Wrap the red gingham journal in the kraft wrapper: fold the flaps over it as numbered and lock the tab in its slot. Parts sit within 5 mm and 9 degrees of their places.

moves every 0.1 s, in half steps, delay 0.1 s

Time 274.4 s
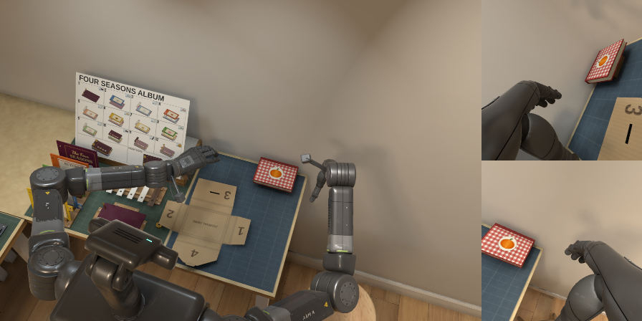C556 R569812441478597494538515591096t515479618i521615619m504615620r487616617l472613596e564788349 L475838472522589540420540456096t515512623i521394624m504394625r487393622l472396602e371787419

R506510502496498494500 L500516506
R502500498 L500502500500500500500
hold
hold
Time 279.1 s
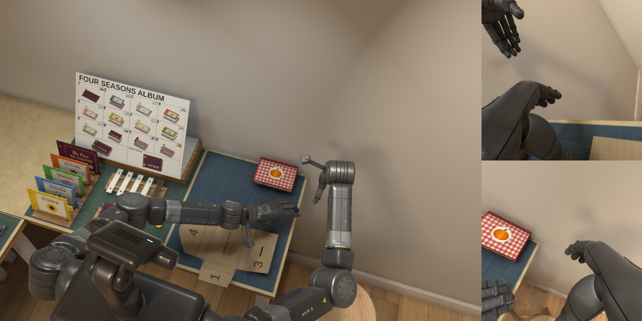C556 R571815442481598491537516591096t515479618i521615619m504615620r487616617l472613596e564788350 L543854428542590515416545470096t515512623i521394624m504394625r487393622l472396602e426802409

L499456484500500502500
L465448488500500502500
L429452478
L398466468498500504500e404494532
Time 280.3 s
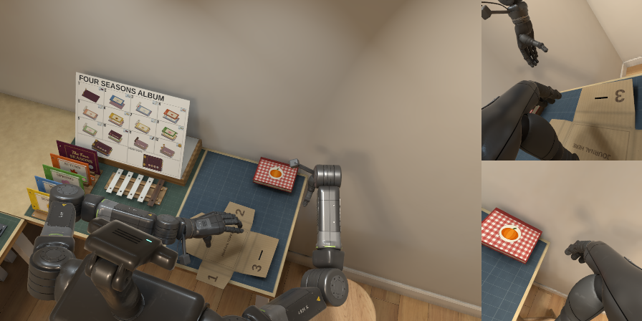C556 R562828447481598490537516592096t515479618i521615619m504615620r487616617l472613596e559794352 L488842408536592513413538470096t515512623i521394624m504394625r487393622l472396602e373799414

R465550516 L410506467498500504500
R475536513 L431502476
R482526507 L453500483500500502500
R492512504 L477500491
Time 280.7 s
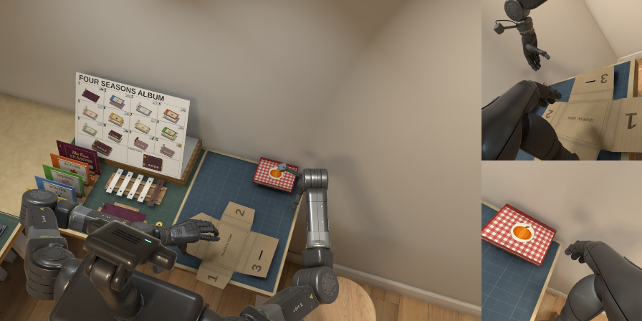C556 R556837450481598490536516592096t515479618i521615619m504615620r487616617l472613596e555798354 L472843402534593512412537469096t515512623i521394624m504394625r487393622l472396602e358797408

hold
hold
hold
hold
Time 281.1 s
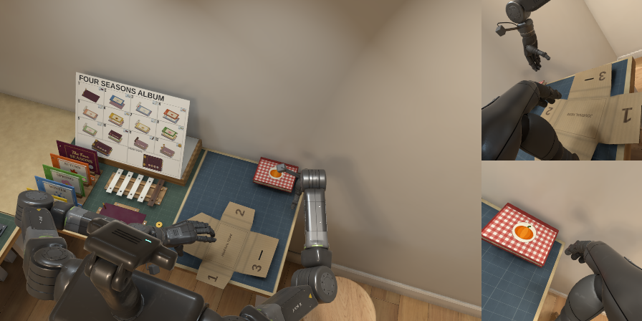C556 R556838450481598491537516592096t515479618i521615619m504615620r487616617l472613596e554798354 L472843402534593512412536469096t515512623i521394624m504394625r487393622l472396602e358797408

hold
L498496498
hold
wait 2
R498514498 L502510504
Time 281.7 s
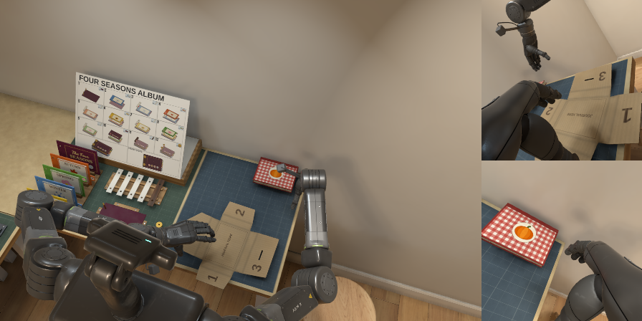C556 R556838450481598490537516592096t515479618i521615619m504615620r487616617l472613596e554798354 L471843402534593512412536469096t515512623i521394624m504394625r487393622l472396602e357796408

R496530500 L505524510
R492550502502502500500 L509540515
R488558503502504500500 L509550517
R480552501500506500500 L505550510e510516495
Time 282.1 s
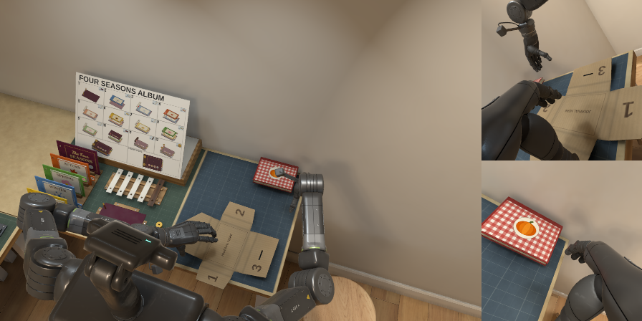C556 R555848451481598491538515591096t515479618i521615619m504615620r487616617l472613596e552802354 L473851405534593512412536469096t515512623i521394624m504394625r487393622l472396602e359800407

R472534498500508500500 L502542502e506514494
R466516492500508500500 L502524506500500500500e506508496
R465504486500508500500 L503508514e504500502
R465496484500508500500 L502496532500498500500
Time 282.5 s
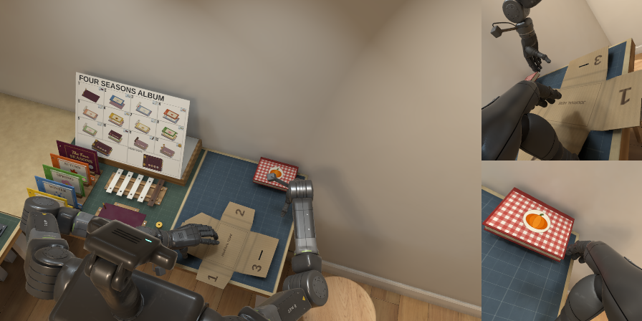C556 R548853450480598492543516589096t515479618i521615619m504615620r487616617l472613596e549806352 L474857408534593512412536469096t515512623i521394624m504394625r487393622l472396602e361802406

R465498482500508500500 L497496544500494498500
R463498482500508500500 L495496552500490498500
R465498480500508500500 L497496552500490498500
R465498480500508500500 L501496554502492498500
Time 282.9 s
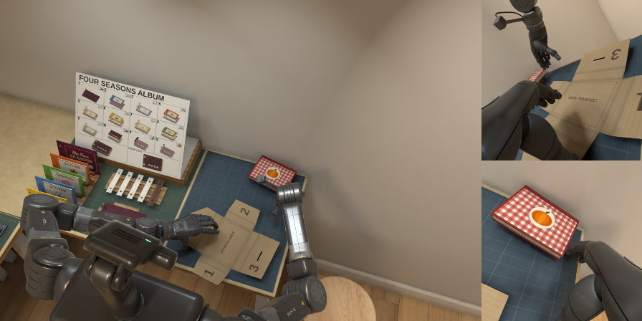C556 R540853446480598494549516586096t515479618i521615619m504615620r487616617l472613596e549809349 L474857418534593514414537464096t515512623i521394624m504394625r487393622l472396602e361800408

R469492482500506500500 L503498552502492498500
R483472487500504500500 L507498553502490498500
R500450498502502500500 L509498551500490498500
R504452530508504500500e503480524 L513496553500490498500
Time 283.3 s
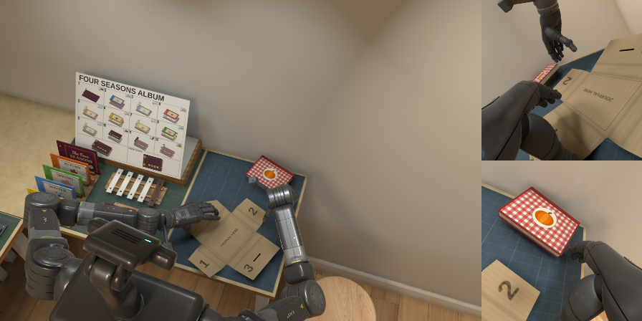C556 R537848444480598495552515584096t515479618i521615619m504615620r487616617l472613596e549810348 L475857430534592516417538458096t515512623i521394624m504394625r487393622l472396602e363800409

R498470564514506501500e483480543 L515496553502490498500
R491488582516508501500 L517498549502492498500
R487494587518510501500 L517496547502492498500e527496514
R487498585518510501500 L519496543502492498500
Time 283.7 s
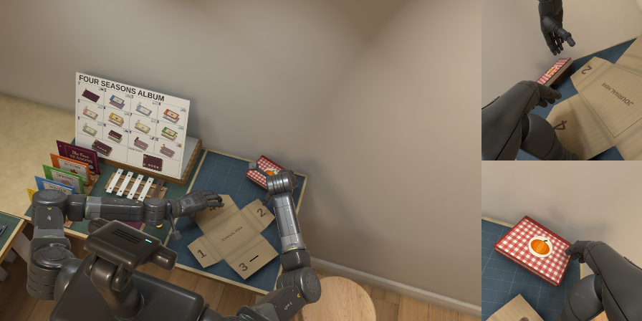C556 R536844461479598507557506582096t515479618i521615619m504615620r487616617l472613596e543806359 L479857442534592520421540453096t515512623i521394624m504394625r487393622l472396602e368799412

R487498579518508501500 L520494537502492498500
R490498560514506501500 L513478525502494500500
R494498540510504501500 L501460512502496500500
R497498518 L494456502500498500500
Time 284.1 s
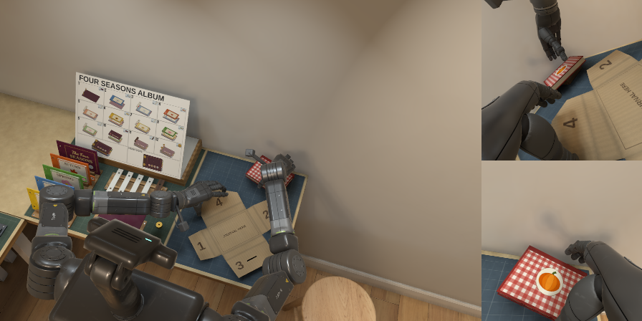C556 R534844475479596517560499580096t515479618i521615619m504615620r487616617l472613596e535802367 L482852448534591522423540450096t515512623i521394624m504394625r487393622l472396602e371797414

L492464496
L496478494
L498492496
L500498498
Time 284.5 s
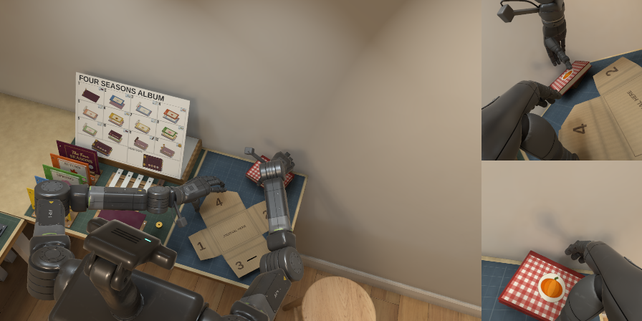C556 R533844476479596518561498579096t515479618i521615619m504615620r487616617l472613596e534801368 L480848448534592522423540450096t515512623i521394624m504394625r487393622l472396602e369795415

hold
R500498498
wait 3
L502498498
hold
hold
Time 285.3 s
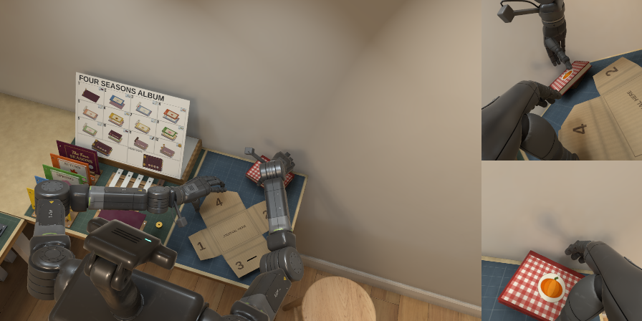C556 R534844476479596518561498579096t515479618i521615619m504615620r487616617l472613596e534802368 L481848448534592522423540450096t515512623i521394624m504394625r487393622l472396602e370795415

hold
R498508506
R497520512
R495532512
R497540510
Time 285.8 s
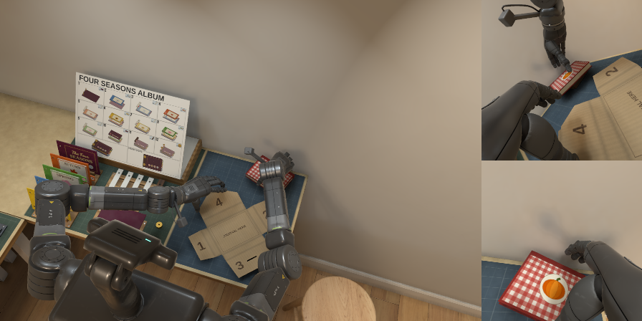C556 R533848478479596518561499579096t515479618i521613620m504614621r487616617l472613596e531801370 L481848448534592522423540450096t515512623i521394624m504394625r487393622l472396602e370795415

R500538506502500500500i501503499
R502530504i501505498
R502520502m501505498
Ri502507497m502505498
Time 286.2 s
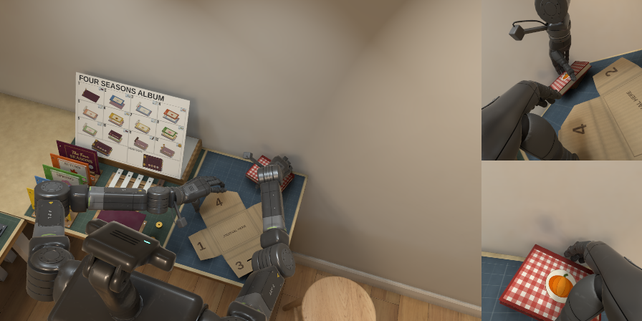C556 R533855478479596519561497579096t515479618i520610621m503612621r487616617l472613596e528801371 L481848447534591522423540450096t515512623i521394624m504394625r487393622l472396602e370795415

Ri502508497m502506498
Ri502509497m502506498
Rt500504502i501507497m501501500r500496502l500496503
Rt500509505i501505498m501494504r500490505l500491507
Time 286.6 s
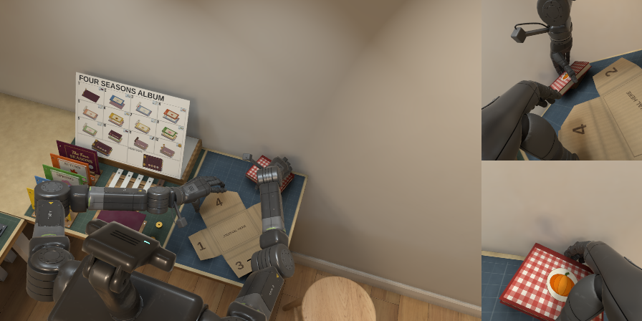C556 R532855478480596520562497579096t515479618i520611621m503613621r487616617l471612596e528802371 L481847447534591522423540450096t515512623i521394624m504394625r487393622l472396602e370795415

Rt500512506i501504498m501490505r500487505l501489508
Rt500512504m500489503r500488503l501490506
Rt500504501m500495501r500502499l500501500
Rt499513503i502500500m500499500r500500501l500501499
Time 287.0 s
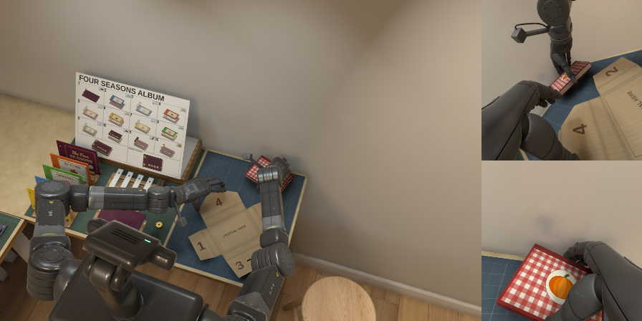C556 R533855479480596519561497579096t516486622i519608622m504606625r487605621l472603603e528801371 L481848448534592522423540450096t515512623i521394624m504394625r487393622l472396602e370795415

Rt499526505i501493502m500497500l500502499
Rt499535504i501488503m500491501r500497501
Rr500494502l500499501
Rt500535504i501485505m500486502l500496502
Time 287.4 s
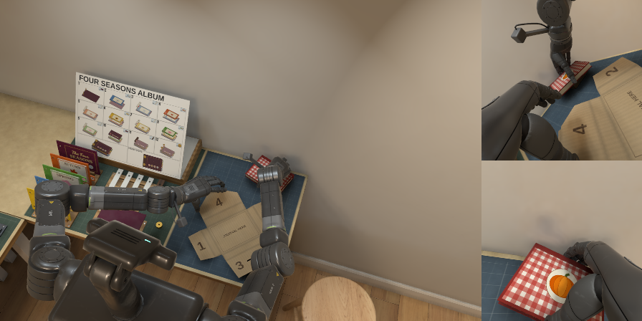C556 R533855479479596519561498579096t515490623i520608622m504608624r487608621l472606601e528801371 L481848448534592522423540450096t515512623i521394624m504394625r487393622l472396602e370795415

hold
Rl500498501
Rr501494501l500501500
R500500498 L500498496t500498501i500502501m500503500r500503500l500502501
R500486498 L496496492t500492501i500508501m500508500r500508500l500506503
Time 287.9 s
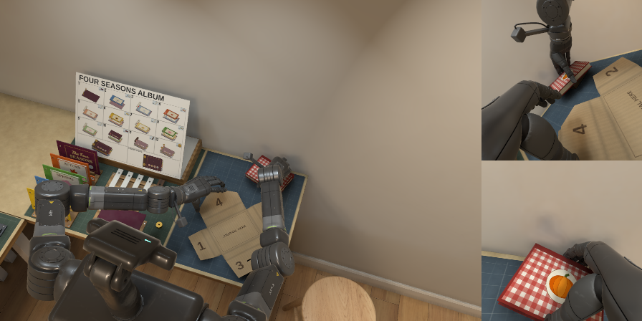C556 R533855479479596519561497579096t515489623i520607623m504607625r487607621l472605602e528801371 L481848448534592522423540450096t515512623i521394624m504394625r487393622l472396602e370795415

R498470496r501495501l500498501 L495496484t500489501i500511501m500512500r500512500l500508504
R487452479 L492494473t500493500i500506500m500511500r500511500
R472444458500498500500 L486492461498502502500t500495500i500504500m500505500r500505500l501505502
R462456438500484500500t498535504m501486502l499500500e545530453 L483488451498502504500t500495501m500501500r500502500e480492497
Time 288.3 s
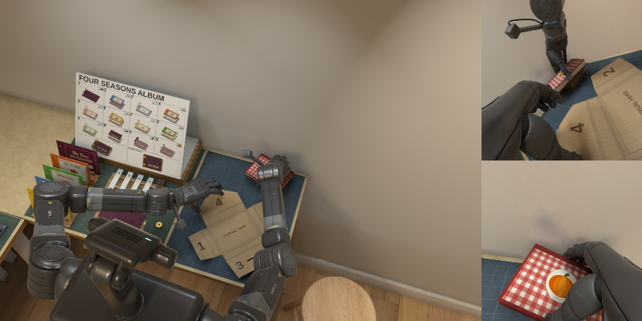C556 R531849476479596519561498579096t516489624i520608623m504607625r487608621l472605602e533804367 L479847444534592521423540450081t515501624i521405625m504407625r488406622l472404606e367795414

R456470427500470500500e549530445 L481490445t500485501i500508501m500503500l500502501e480492495
R458490425498460500500e545526447 L481492445500502504500t500498500i500501500m500501500r500501500e478496493
R462500432498454500500e541518450 L481490443498504504500t500493500i500503500m500503500
R466506436500452502500e537512454 L479490443498504504500t500506499i500498499m500499500
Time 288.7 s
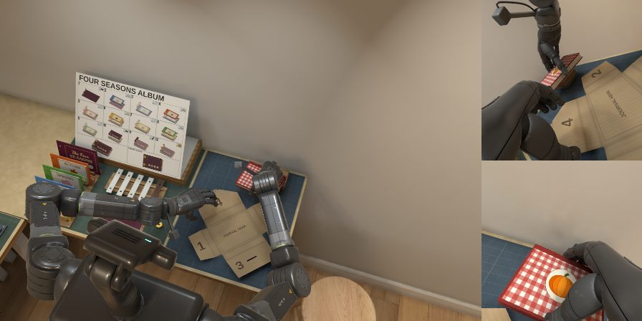C556 R521844462476596513541498591096t516489624i520608623m504608625r488608621l472606601e542810355 L475845432532593520421537451069t515493625i521409626m504409625r488407622l472406607e362794412

R466506438500452502500e535506458 L481492445498502504500m500499500
R464506438500452500500 L483492451498502502500
R464504438500454500500 L486492459498502502500
R464504438500452500500 L488494469
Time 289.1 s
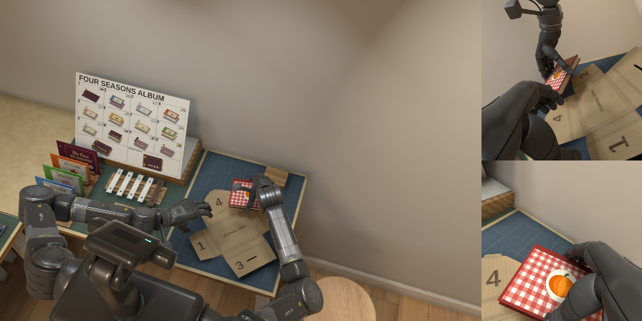C556 R514846448473596504507498600096t516489624i520608623m504608625r488608621l472606601e549811346 L471844421530594518420535452074t515497624i521408625m504408625r488408622l472407608e359794410

R466504438500452502500t498534503i499485503m501486501l500499501 L493496480t500501500
R464506438500452502500 L497498490
R466506440500456500500l501498501
R467514444498458500500l500496502
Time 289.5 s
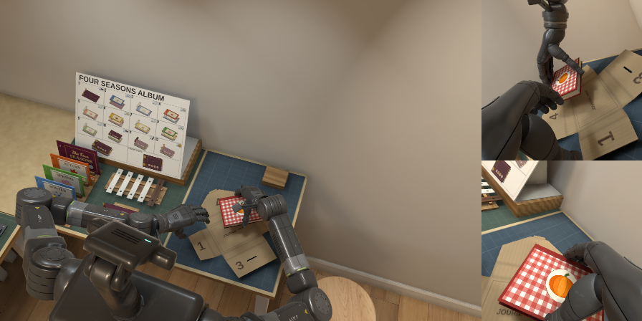C556 R506847435473596495472497596096t515490624i520608622m504607625r488608621l472606602e553811341 L469843418530594518419535452075t515498624i521408625m504408625r488408622l472407608e358795409

R473522452498464500500
R484528469500478500500t498534504l500499500 L500498498
R495528488l500502499
R500516498
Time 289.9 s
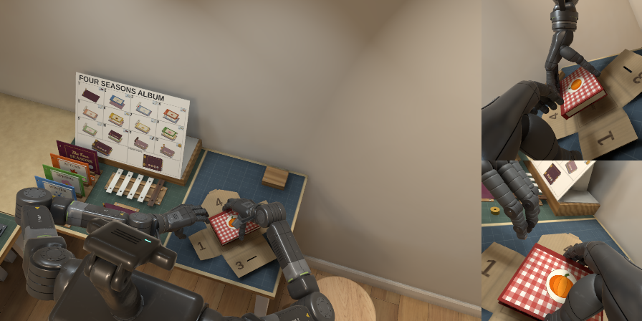C556 R501853426475596489452498588096t515489623i520607622m504607625r488608621l473604602e553813339 L469843418530594518419534452075t515498624i521408625m504408625r488408622l472407608e358795409

R498504500
hold
R500496498
hold
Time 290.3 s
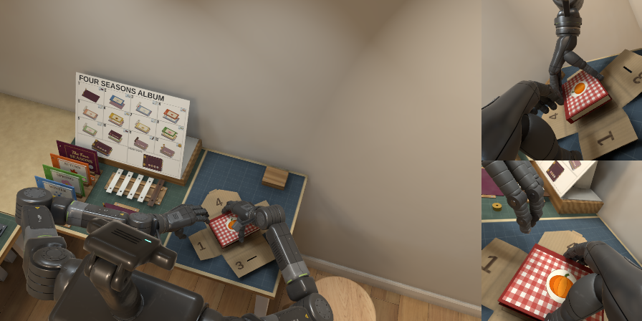C556 R501854426475596489452498588096t514489623i520607622m504607625r488608621l472606601e553813339 L469843418530594518419534452075t515498624i521408625m504408625r488408622l472407608e358795409

hold
R502496498
hold
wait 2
R502508498500500502500t500534504i500486504r500494502l500499501
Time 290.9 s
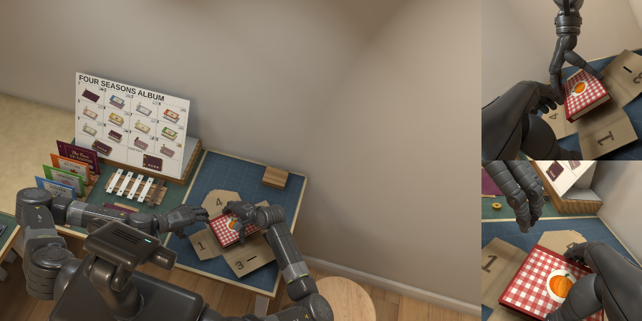C556 R501854426475596489452498588096t514489623i520607622m504607625r488608621l472606601e553813339 L469843418530594518419534452075t515498624i521408625m504408625r488408622l472407608e358795409

R502518496
R502524494500502502500
R500524496500502502500r500493502l499498501
R500520498
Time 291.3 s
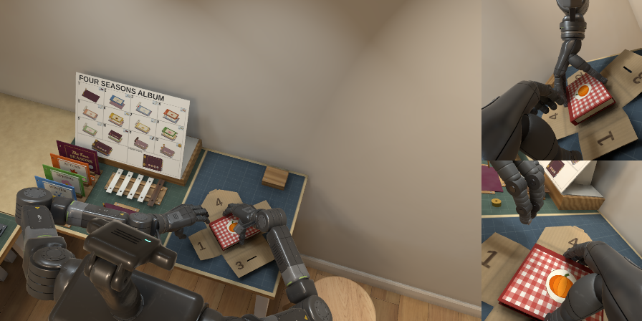C556 R502860426473596489453497588096t515489624i520608623m504607625r487608621l473604602e552815337 L469843418530594518419534452075t515498624i521408625m504408625r488408622l472407608e358795409

R500514498
R500506498
hold
hold
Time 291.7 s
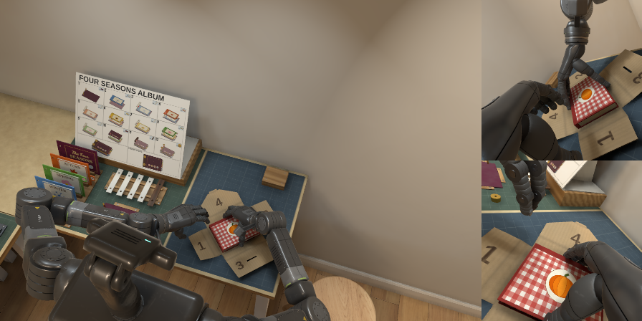C556 R502862426473596489453497588096t516489624i520608623m504607625r487608621l473602603e551815337 L469843418530594518419535452075t515498624i521408625m504408625r488408622l472407608e358795409

Rt499517503i500493502m501493501r500496501l499501500
Rt500499500i500499500m500499500r500499500l500501500
R500496498i500501500m500501500r500501499
R500494498t500499500i500502499m500502499r500502499l500501500
R500494498t500499500i500502499m500503499r500503499l500502499
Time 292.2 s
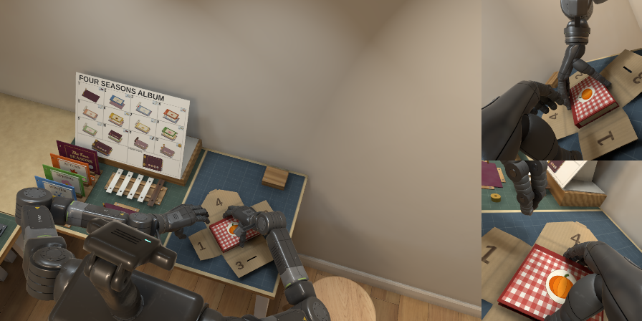C556 R502862426473596489453497588096t515487623i520609622m504609625r487609621l473602603e551815337 L469843418530594518419534452075t515498624i521408625m504408625r488408622l472407608e358795409

R500492498t500498499i500503498m500503498r500503498l500503498
R500482500t500494496i500506497m500504497r500505497l500507496
R502470496i501504498
R517460483502492494500i501501499l499504497
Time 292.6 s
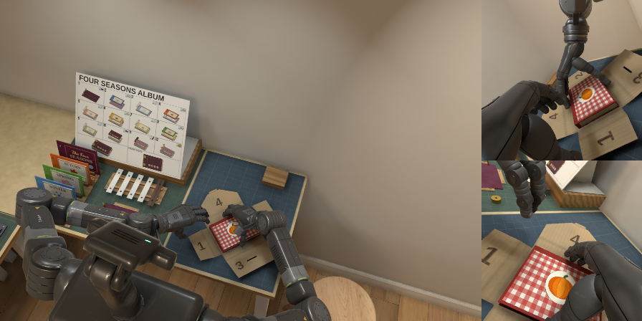C556 R502859426473596489453497588096t516483621i520614620m504613622r487613618l473606601e552814337 L469843418530594518419534452075t515498624i521408625m504408625r488408622l472407608e358795409

R536456466503484484500l499504497
R555464449505476476500i500499501
R566476438508472472500
R568484438506472472500l499504497
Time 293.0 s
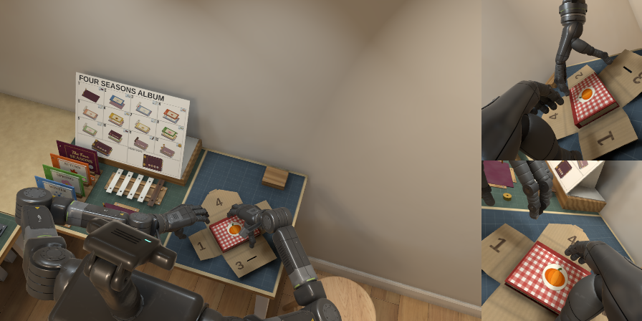C556 R511851418488599490442501581096t515481619i521614620m504614621r487615617l473609599e562808331 L469843418530594518419535452075t515498624i521408625m504408625r488408622l472407608e358795409

R559486443505474476500
R543488458503480482500r500499500
R526492473503488488500
R513496487500494494500l499501499
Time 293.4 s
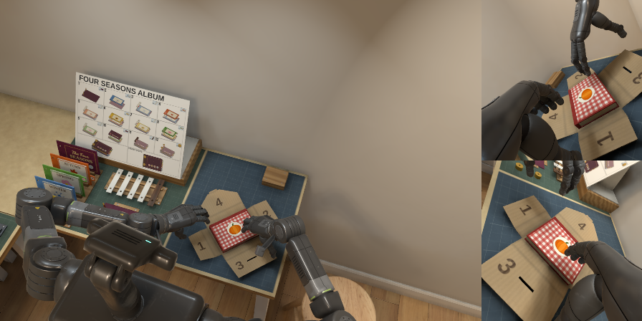C556 R523849407505600493430509571096t515481619i521613620m504614621r487614617l473611598e568802323 L470843418530594518419534452075t515498624i521408625m504408625r488408622l472407608e358795409

hold
hold
Rl499503498
hold
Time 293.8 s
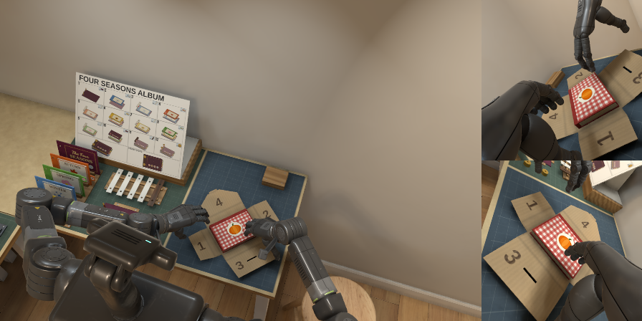C556 R524849406507599493429510569096t515481619i521613620m504614621r487614617l473609599e568802323 L469843418530594518419534452075t515498624i521408625m504408625r488408622l472407608e358795409

hold
Rl500500499
R498500500
hold
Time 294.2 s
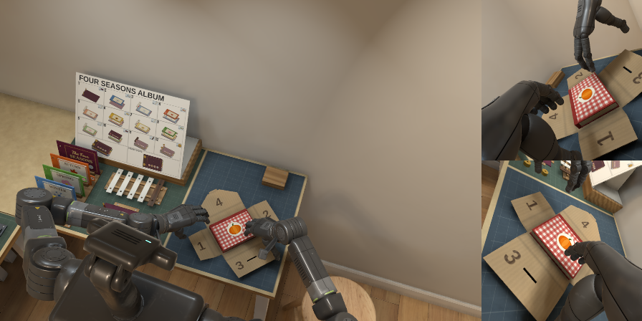C556 R524849406507599493429510569096t515481619i521613620m504614621r487614617l472611597e568802323 L469843418530594518419534452075t515498624i521408625m504408625r488408622l472407608e358795409

Rl500500501
Rl500501500
hold
Rt505503502i501502499
